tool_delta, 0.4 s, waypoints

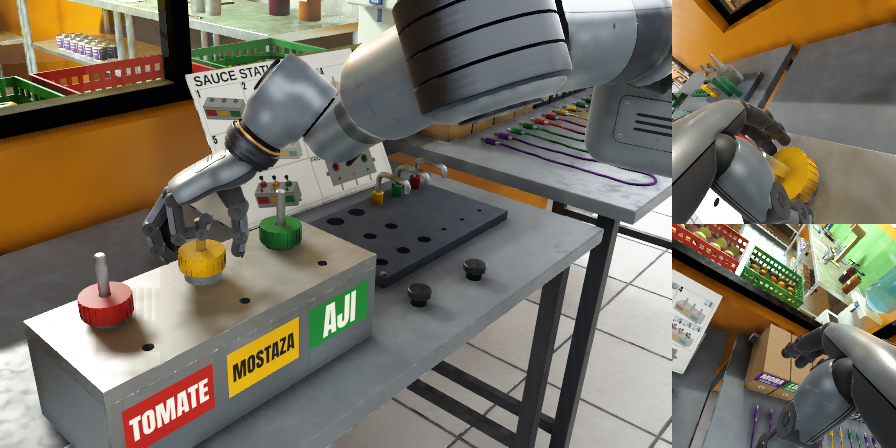R 348 77 1352, 0 100 -1, -49 1 87, 96, tips 17 -13 122, 29 106 123, 6 107 125, -18 107 121. L -153 381 731, -2 100 1, 99 2 12, 66, tips 17 -5 124, 27 -88 125, 6 -88 125, -13 -40 67. Base. Camera 543, 1 43 90, 100 -3 0

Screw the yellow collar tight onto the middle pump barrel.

R500500500r500500500 L500500500500500500488t499493500i500507500m500507500r500500500 B500500500
